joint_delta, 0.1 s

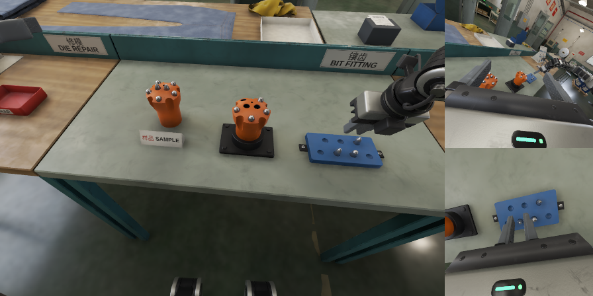R joints 87 71 -95 117 -110 68 54, 455 -299 100, 36 2 -93, -6 -100 -4, 20. L joints 15 36 34 116 -73 82 -17, 411 294 329, 56 -82 -7, -78 -56 27, 110. Torso joints 404. Base. Camera 115 3 450, 61 2 -79, 4 -100 0

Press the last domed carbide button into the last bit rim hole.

R462540481513431463511500 L500500500499500500500500 B500500500
